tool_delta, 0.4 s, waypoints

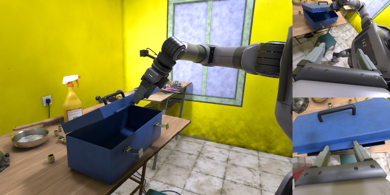R -18 177 703, -51 82 26, 45 -1 89, 70. L 171 -46 160, 0 53 85, 94 -29 17, 94. Camera 1170, 0 25 97, 100 0 0

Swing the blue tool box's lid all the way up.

R592501476500495501490 L500500500
